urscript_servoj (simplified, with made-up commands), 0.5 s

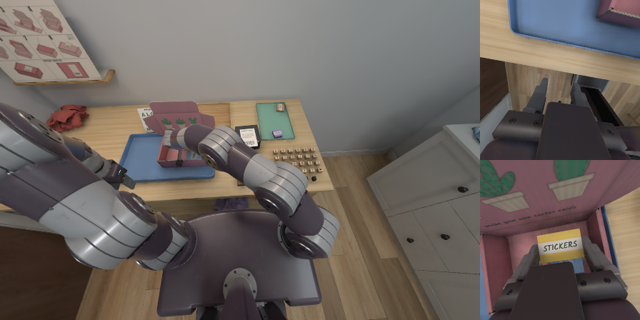R joints -51 47 26 55 -40 40 81, 502 208 862, 52 -2 -85, -3 -100 0, 84. L joints 48 2 24 115 0 38 -48, 269 419 938, 1 1 -100, 0 -100 -1, 47. Torso joints 642. Base. Camera 10 -1 1503, 52 -3 -85, -6 -100 0
right: servoj([-0.8875, 0.8163, 0.4474, 0.9545, -0.7024, 0.6960, 1.4131])
right: rq_move(28)
left: servoj([0.8325, 0.0381, 0.4161, 2.0080, -0.0022, 0.6577, -0.8325])
left: rq_move(128)
set_torso([0.642])
set_base([0.000, 0.000, 0.0000])

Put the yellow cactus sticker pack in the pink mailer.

right: servoj([-0.8852, 0.8628, 0.4689, 0.9244, -0.7416, 0.6555, 1.4569])
right: rq_move(35)
left: servoj([0.8332, 0.0395, 0.4158, 2.0067, -0.0012, 0.6592, -0.8340])
set_base([0.000, 0.000, 0.0001])
